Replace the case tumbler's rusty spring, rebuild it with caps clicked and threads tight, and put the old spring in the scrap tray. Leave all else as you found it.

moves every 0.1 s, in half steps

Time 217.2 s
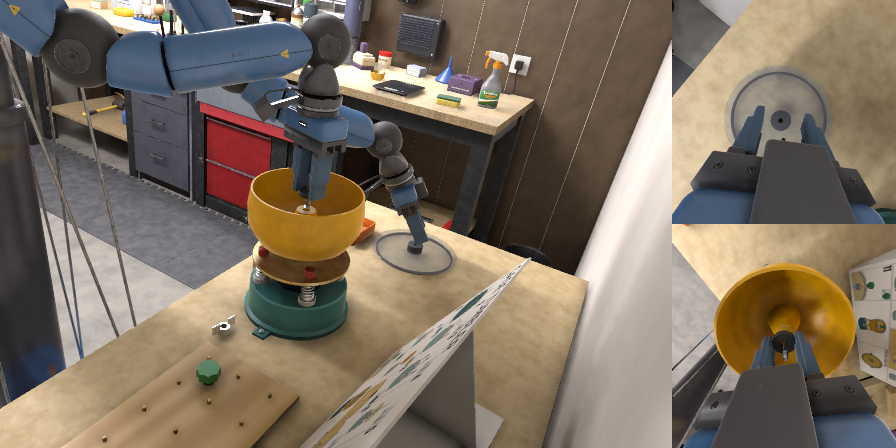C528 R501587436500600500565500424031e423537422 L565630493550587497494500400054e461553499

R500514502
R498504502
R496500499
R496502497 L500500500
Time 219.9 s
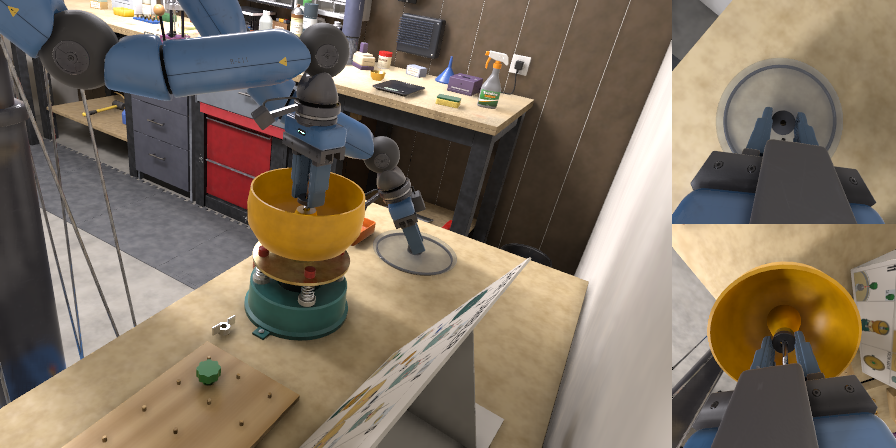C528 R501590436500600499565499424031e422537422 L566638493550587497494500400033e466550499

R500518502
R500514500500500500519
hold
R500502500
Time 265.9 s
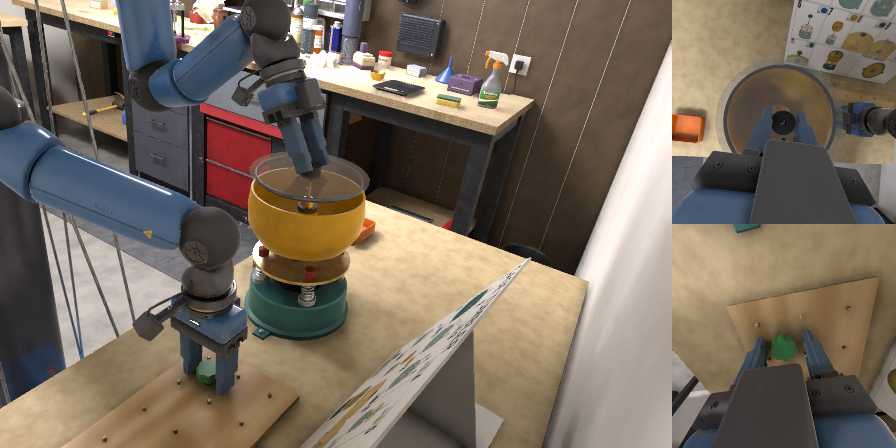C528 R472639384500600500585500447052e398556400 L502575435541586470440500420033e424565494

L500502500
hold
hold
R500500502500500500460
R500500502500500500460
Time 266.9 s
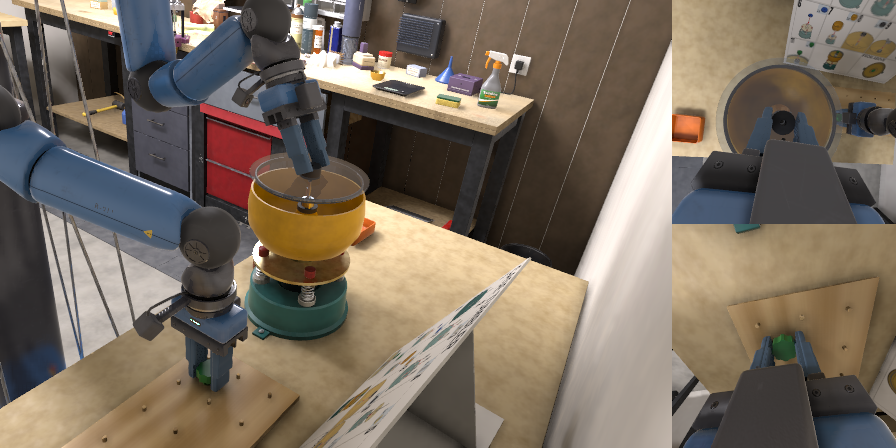C528 R472639384500600500585500447032e398556400 L502575435541586470440500420033e424565494

hold
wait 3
L500506500
L500516500
L500522502
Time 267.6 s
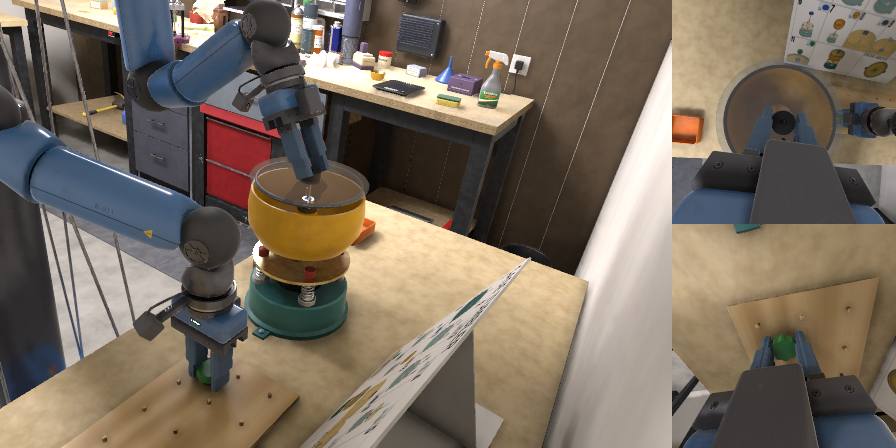C528 R472639384500600500585500447032e398556400 L502578435541586470440500420033e423566494

L498522502
L498518500
L500512500500500500521
L500506500
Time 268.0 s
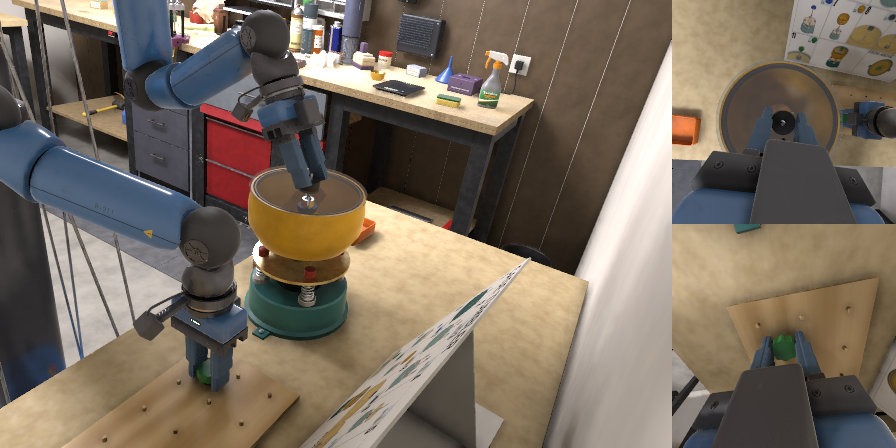C528 R472639384500600500585500447032e398556400 L502581435541586470440500420033e421566495

hold
hold
hold
hold
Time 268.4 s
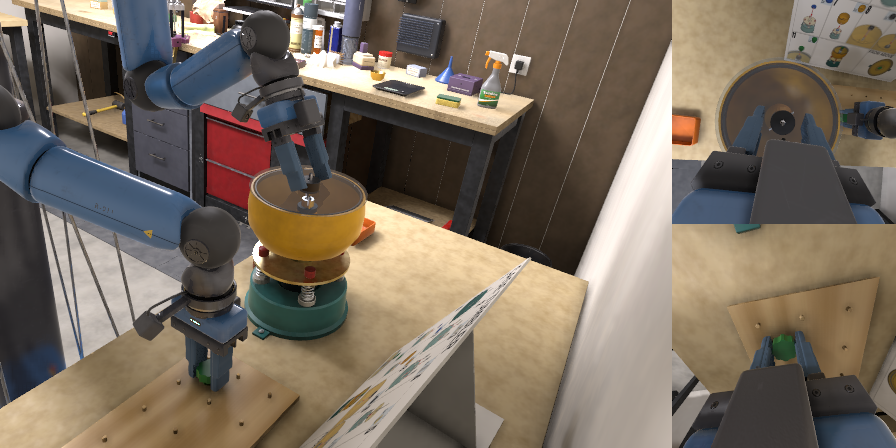C528 R472639384500600500585500447032e398556400 L502581435540586470440500420054e421566495

R500498500 L500498500
R500484500 L500486500
R502466500498498500500 L500470500
R511444504499492496500 L498458500
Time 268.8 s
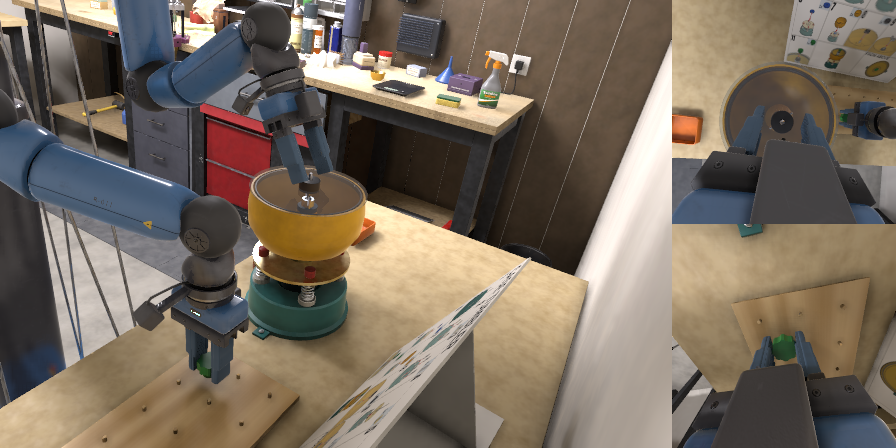C528 R473634384501600499586499448032e397557401 L502577435540586470440500420054e422566495

R525420509498484491500 L500456502502500500516
R537402518496474489500 L507468514502498502500
R546394526496464489500 L519482528501494504500
R553392531496458491500 L536494554500490508500
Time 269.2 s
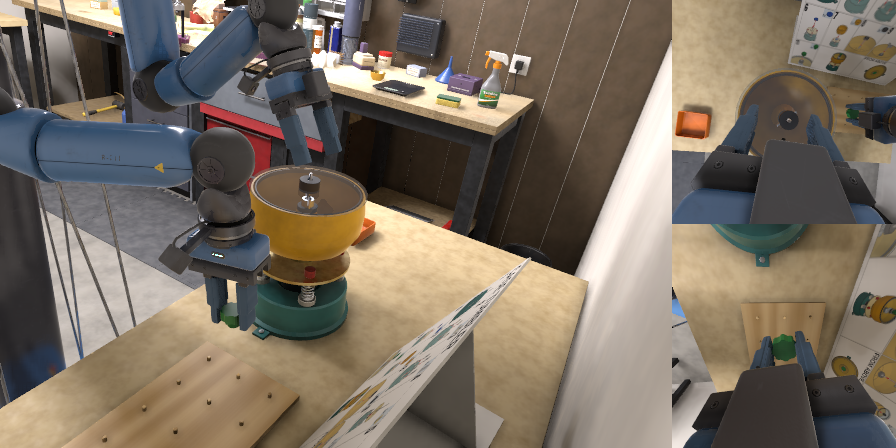C528 R481612388510600498595490469032e396557403 L505571439539588472443499418070e427565492

R555394540495452493500 L551502578502484511500
R554396546495448495500 L558512592503478513500
R552398552493444494500 L561520597505474513500
R548402561493438496500 L561524597507472514500
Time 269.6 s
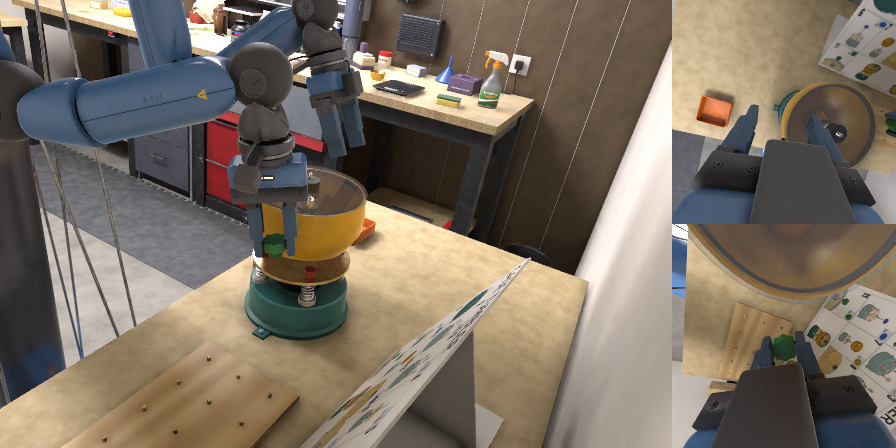C528 R493589399515599498598485511032e406552405 L518574460534592480458496409070e434564494

R544408571492434498500 L558530594507472514500
R540418580494426501500 L553536589507470514500
R534430591493422505500 L547540579508470512500
R523450597492422509500 L538538563508476510500
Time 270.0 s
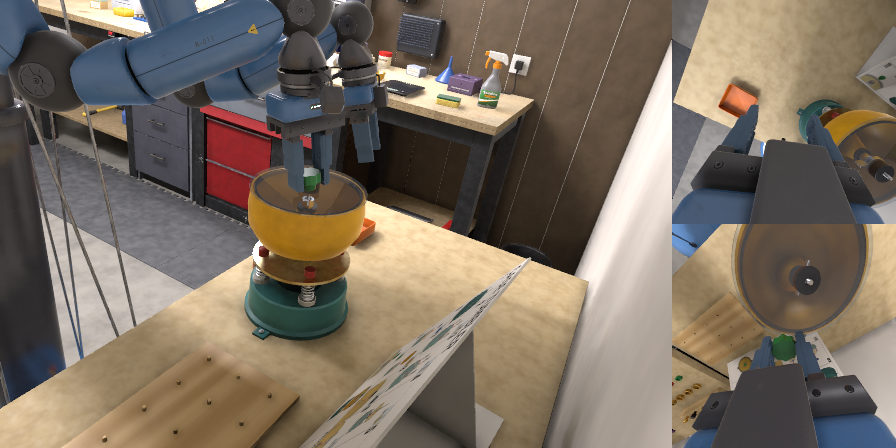C528 R502572418513599501577489563032e418543412 L529583478527596492479498402070e442562496

R511472594494426511500 L529534547507482506500
R502494580495440513500 L520522533504488503500
R493510562497456514500 L508512518
R492516537498472510500 L503504507
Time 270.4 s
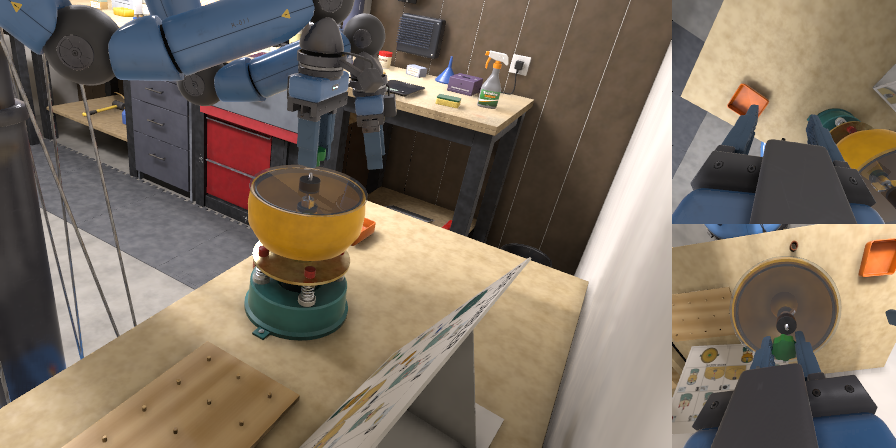C528 R502572435502600500545499589032e424536421 L533587485525597496486499401070e445561497

R494516517499486506500
R497510505
hold
hold
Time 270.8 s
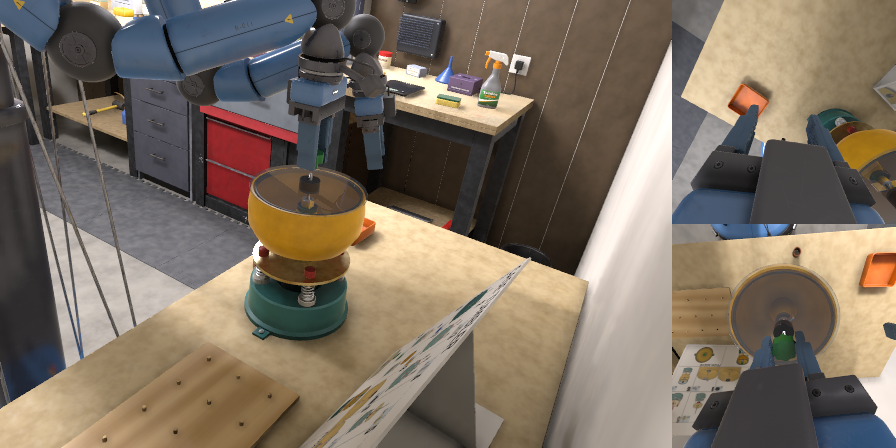C528 R501573436501600500542500591032e425535422 L533587485526597496486500401070e445561497

L500500500
R498500500500500502500
R498504500
R500508500
R498512502
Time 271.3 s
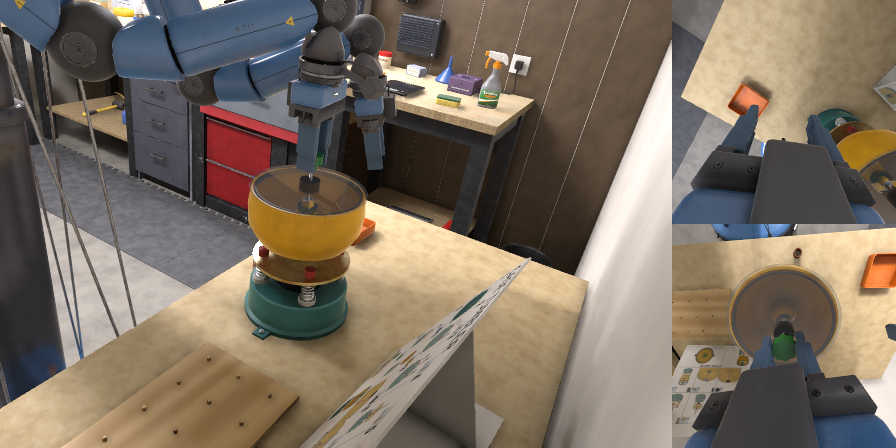C528 R501574436500600500542500591032e425535422 L533587485526597496486499401070e445561497

R496510501
R496506499
R498502498
R501502496
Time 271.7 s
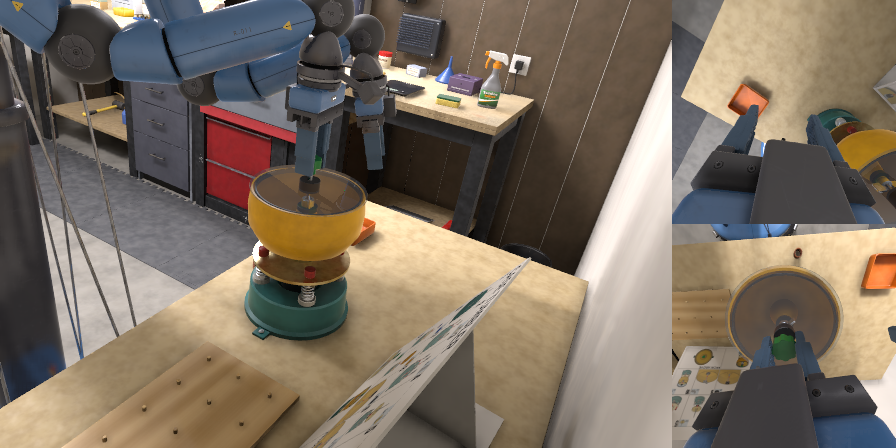C528 R501576436500600500542500591032e424535422 L533587485526597496486499401070e445561497

R503502496
R505502497
R506502499
R504502503
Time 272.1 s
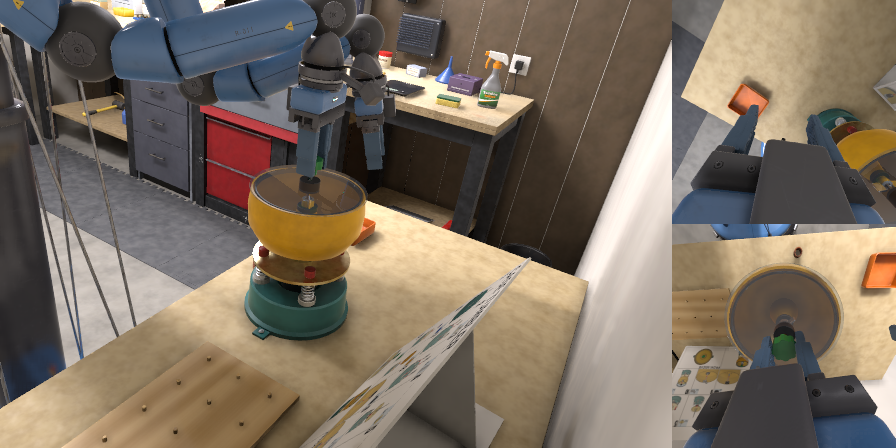C528 R501576436500600500542500591032e425535422 L533587485526597496486499401070e445561497

R503502505
R499502504
R497502504
R498502502
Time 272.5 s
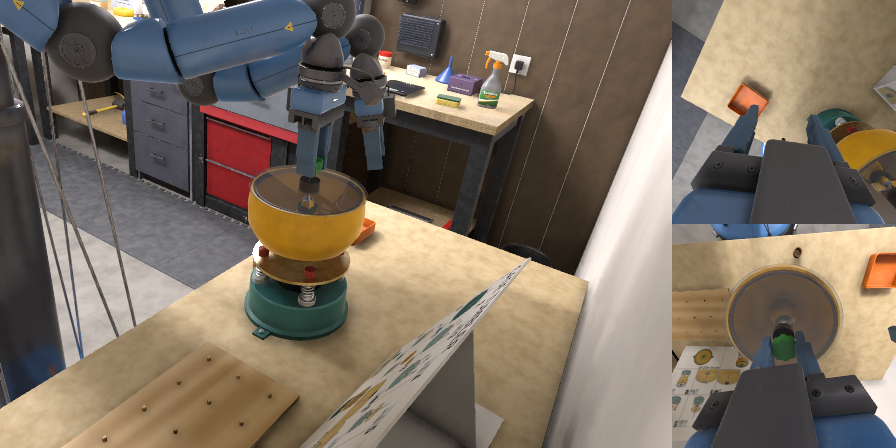C528 R501576436500600500542500591032e424535422 L533587485526597496486500401070e445561497

R498502500
R500502498
hold
hold
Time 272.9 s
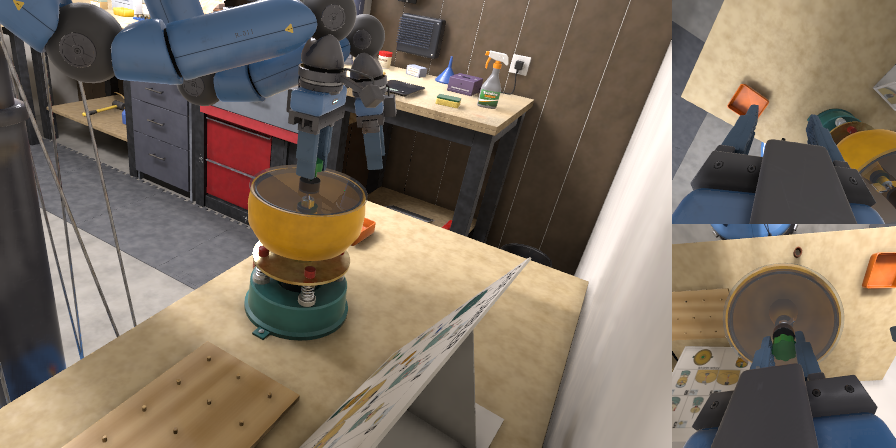C528 R501577436500600500542500591032e424535422 L533587485526597496486499401070e445561497

hold
R498504500500546500500
R498506500500594500500
R500504500500608500500
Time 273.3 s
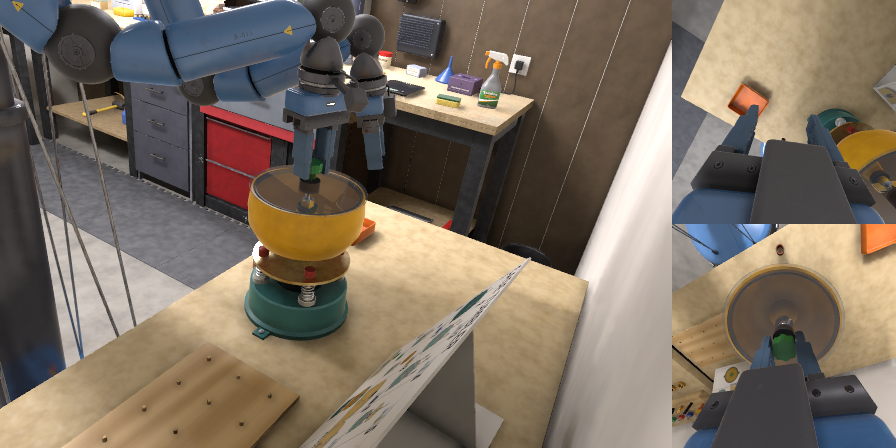C528 R501577436500600500578500563032e424535422 L533587485526597496486499401070e445561497

R500502500500608500500
R500502500500610500500
R500502500500610500500
R500502500500610500500
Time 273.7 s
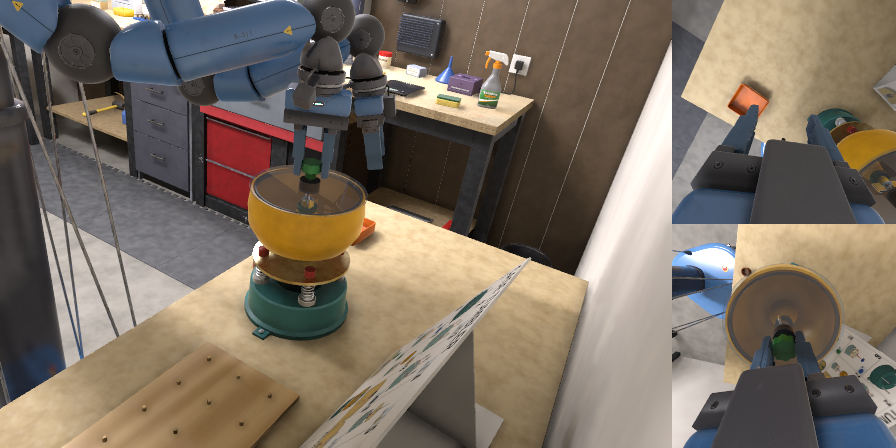C528 R501577436500600500599500485032e424535422 L533587485526597496486499401070e445561497

R500502500500610500500
R500502500500610500500
R500502500500610500500
R500502500500608500500
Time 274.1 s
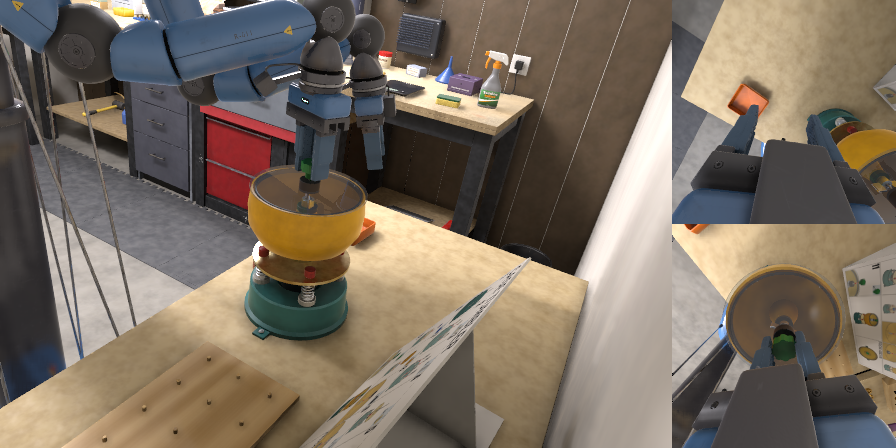C528 R501577436500600500555500416032e424535422 L533587485526597496486500401070e445561497

R500502500500608500500
R498502500500610500500
R498502500500610500500
R500502500500610500500
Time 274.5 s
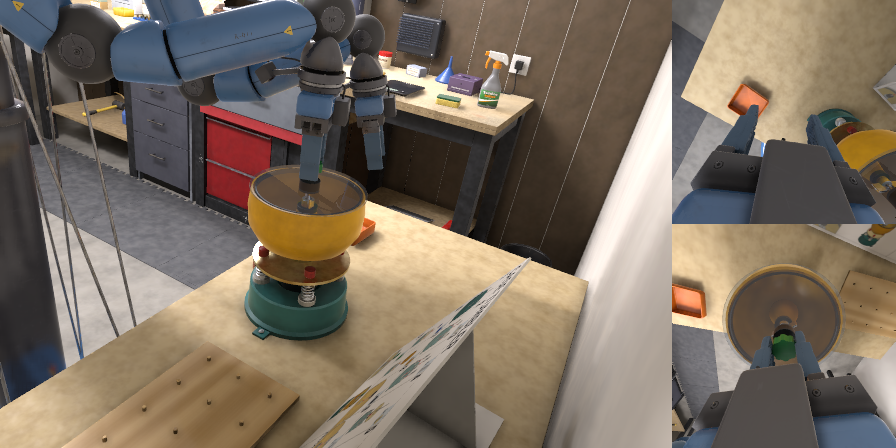C528 R501577436500600500485500401032e424535422 L533587485526597496486499401070e445561497

R500502500500610500500
R500502500500610500500
R500502500500610500500
R500502500500610500500
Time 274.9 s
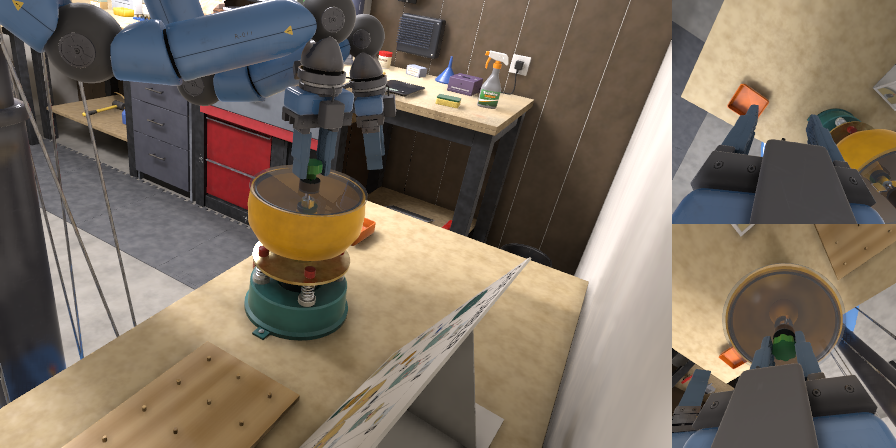C528 R501577436500600500411500455032e424535422 L533587485526597496486500401070e445561497

R500502500500610500500
R500502500500610500500
R500502500500610500500
R500502500500610500500
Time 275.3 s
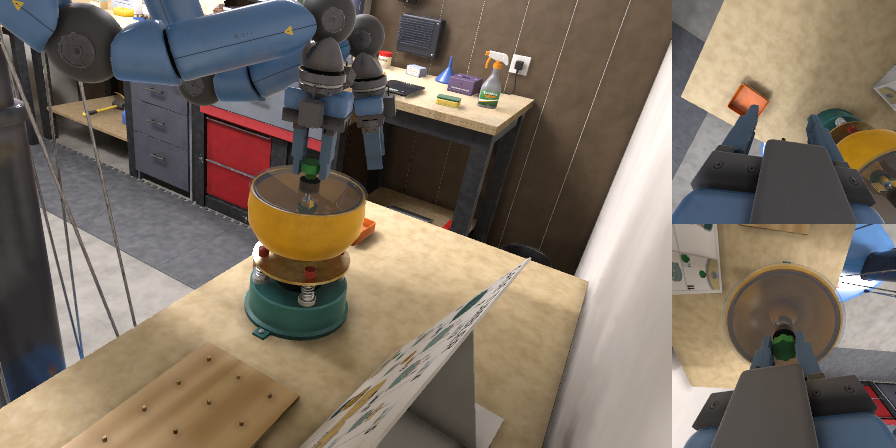C528 R501578436500600500407500537032e424535422 L533587485526597496486500401070e445561497

R500502500500610500500
R500502500500608500500
R500502500500602500510
R500502500500564500500
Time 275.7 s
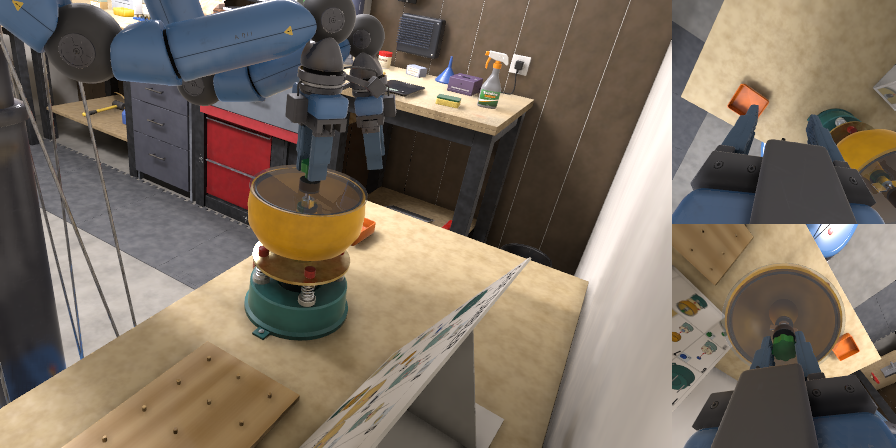C528 R501578436500600500458500591032e424535422 L533587485526597496486499401070e445561497

R500502500500522500500
hold
hold
hold
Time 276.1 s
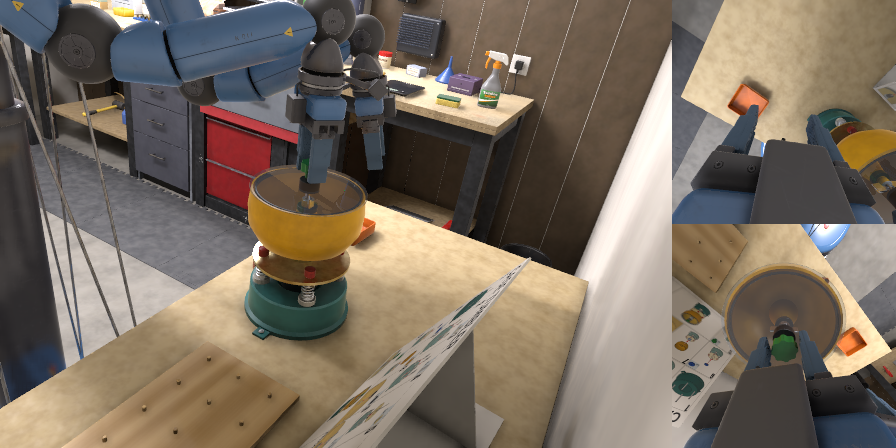C528 R501578436500600500462500593042e424535422 L533587485526597496486500401070e445561497

R500498500500492500500
R500498500500452500500
R498498500500410500500
R498498502500392500500
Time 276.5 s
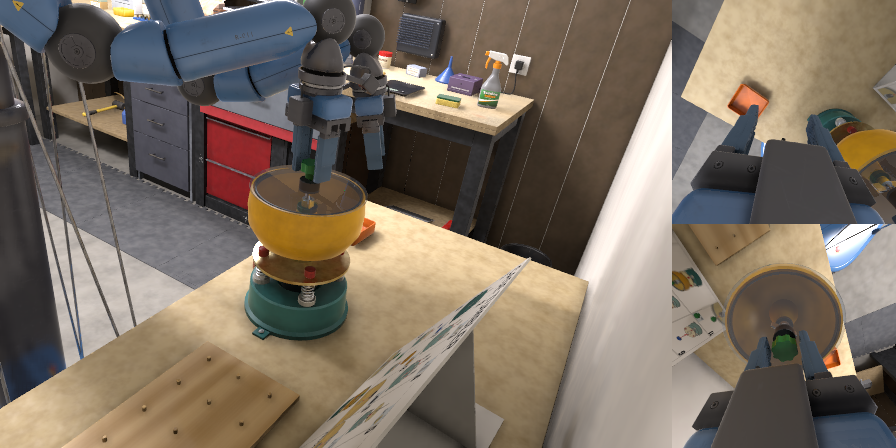C528 R501578436500600500425500566042e424535422 L533587485526597496486500401070e445561497

R500500502500390500500
R500500500500390500500
R500500500500390500500
R500500500500390500500
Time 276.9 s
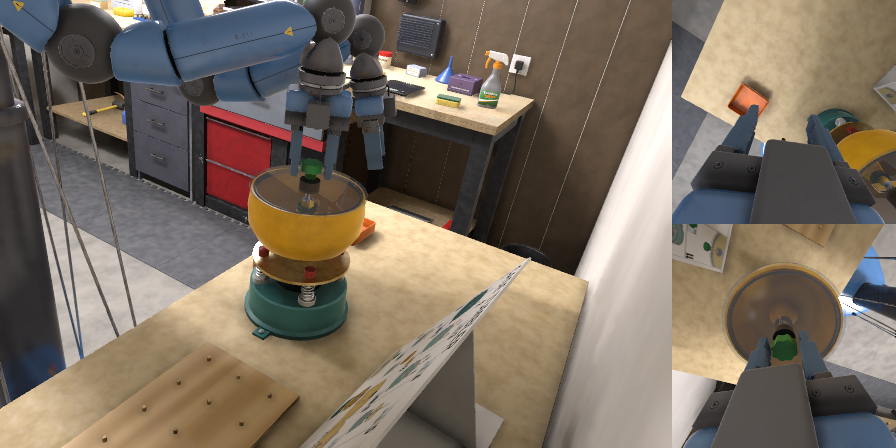C528 R501578436500600500401500488042e424535422 L533587485526597496486499401070e445561497

R500500500500390500500
R498498500500390500500
R498498500500390500500
R500500500500390500500
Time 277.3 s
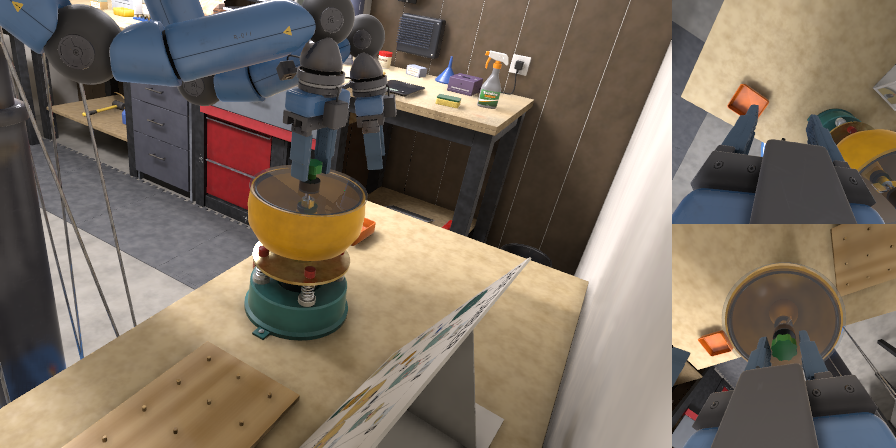C528 R501578436500600500443500418042e424536422 L533587485526597496486499401070e445561497

R500500500500390500500
R500500500500390500500
R500500500500390500500
R500500500500390500500
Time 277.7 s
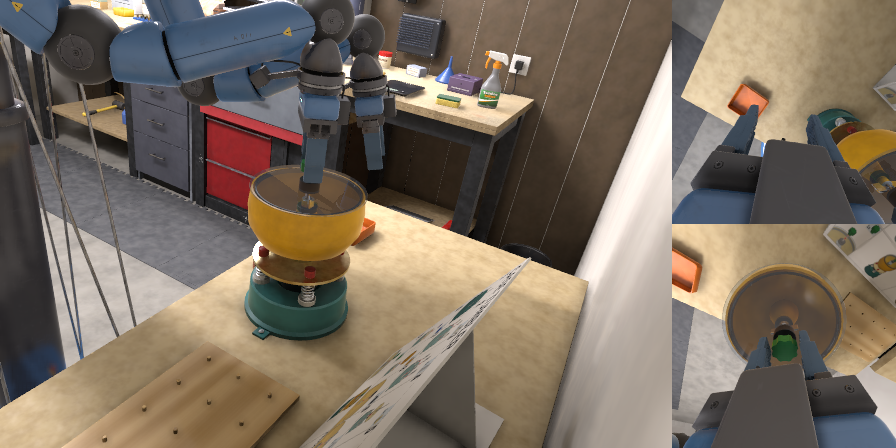C528 R501578436500600500514500401042e424536422 L533587485526597496486499401070e445561497

R500498500500390500500
R500498500500390500500
R498500500500388500500
R498500500500388500500
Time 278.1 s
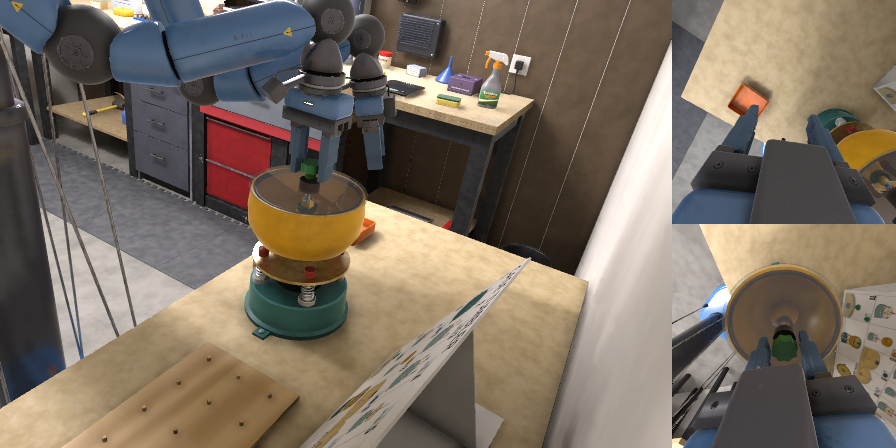C528 R501578436500600501589500454042e424536422 L533587485526597496486499401070e445561497

R500500500500390500500
R500498500500390500500
R500498500498390500500
R500500500498390500500
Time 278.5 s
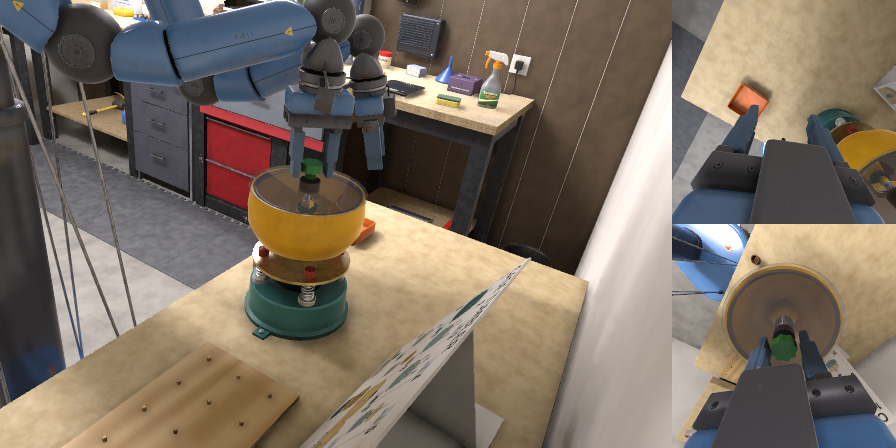C528 R501578436500600500593500536042e424535422 L533587485526597496486500401070e445561497

R498500502500390500500
R498498500502390500500
R500500500500398500460
R500500500500436500460
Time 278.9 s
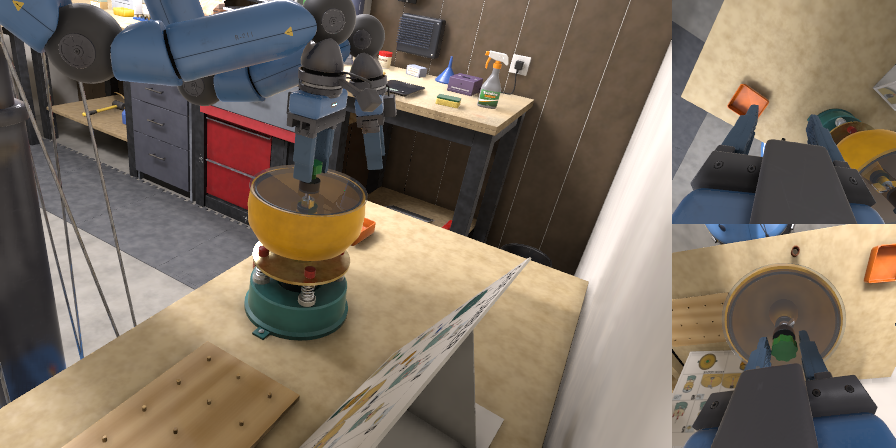C528 R501578436500600500542500591042e424535422 L533587485526597496486500401070e445561497

R500500500500478500460
R500498500500496500462
hold
hold
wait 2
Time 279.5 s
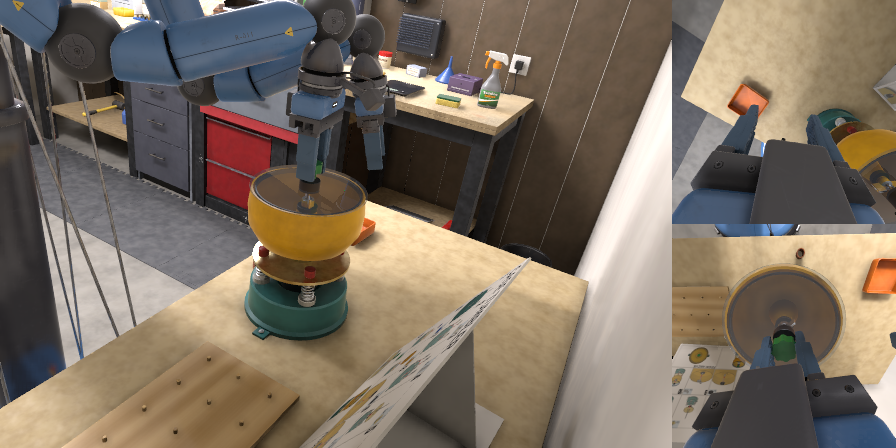C528 R501578436499600500538500593032e424535422 L533587485526597496486500401070e445561497

R500500500500548500500
R500500500500596500500
R500500500500610500500
R500500500500610500500
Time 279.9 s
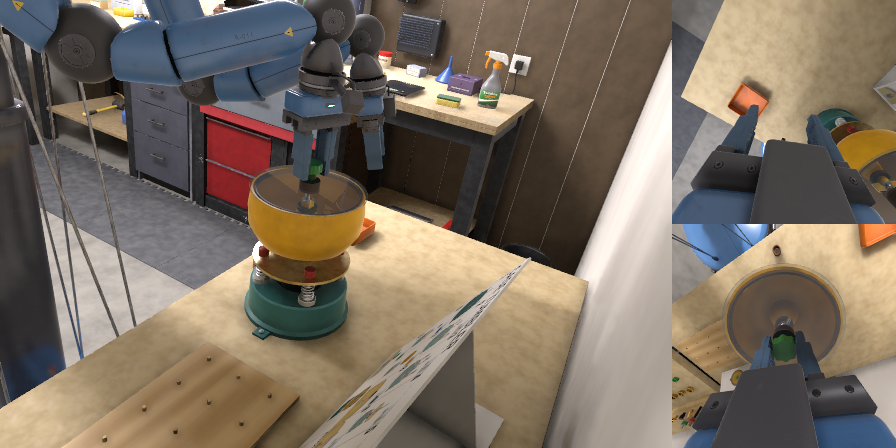C528 R501578436500600500582500558032e424535422 L533587485526597496486499401070e445561497

R500500500500610500500
R500500500500610500500
R500500500500610500500
R500500500500610500500
